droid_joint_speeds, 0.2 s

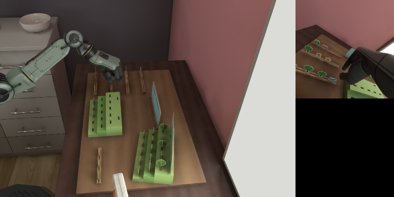R joints 19 12 105 -26 -81 37, 598 -260 91, 8 -10 -99, 51 -85 12, 2, tips 20 41 148, 21 72 151, 8 52 89, -14 48 80. Torso joints 719. Base. Camera -143 -947 797, 65 43 -63, 58 -82 3

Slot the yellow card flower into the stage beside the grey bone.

[-0.24, 0.49, -0.69, -0.15, 0.08, 0.29, 0.98, 0.000, 0.000, 0.000, 0.000, 0.000, 0.000, 0.000, 0.000, 0.000, 0.000, 0.000, 0.000, 0.000, 0.000, 0.000, 0.00]
